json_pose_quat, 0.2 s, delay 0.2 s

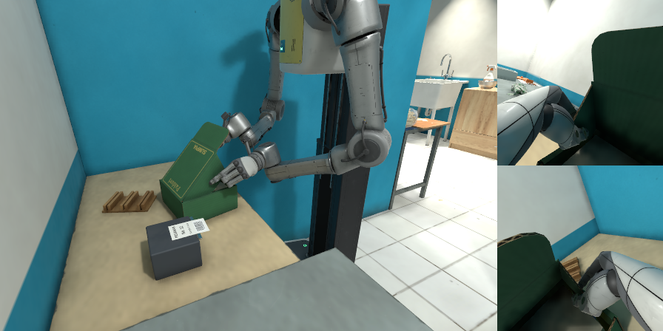R 474 21 119, 42 73 -54, 82 -56 -11, 0, tips 17 41 133, 17 64 136, 7 48 67, -11 46 60. L 415 183 117, 90 9 -42, -10 -91 -40, 0, tips 17 -41 134, 17 -59 136, 7 -48 68, -11 -47 60. Base. Camera 454 915 467, -18 -91 -38, -98 21 -2
{"right": {"position": [0.474, 0.021, 0.119], "rotation": [0.266, -0.785, -0.389, -0.401], "gripper": 0.000, "thumb": [0.017, 0.041, 0.133], "index": [0.017, 0.064, 0.136], "middle": [0.007, 0.048, 0.067], "ring": [-0.011, 0.046, 0.060]}, "left": {"position": [0.415, 0.183, 0.117], "rotation": [0.149, -0.830, 0.152, -0.515], "gripper": 0.000, "thumb": [0.017, -0.041, 0.134], "index": [0.017, -0.059, 0.136], "middle": [0.007, -0.048, 0.068], "ring": [-0.011, -0.047, 0.060]}, "base": [0.000, 0.000, 0.000]}

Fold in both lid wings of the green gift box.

{"right": {"position": [0.475, 0.019, 0.118], "rotation": [0.279, -0.783, -0.395, -0.392], "thumb": [0.017, 0.040, 0.133], "index": [0.018, 0.065, 0.136], "middle": [0.007, 0.048, 0.068]}, "left": {"position": [0.416, 0.183, 0.115], "rotation": [0.143, -0.831, 0.158, -0.513], "thumb": [0.017, -0.059, 0.128], "index": [0.022, -0.033, 0.125], "ring": [-0.011, -0.046, 0.060]}}
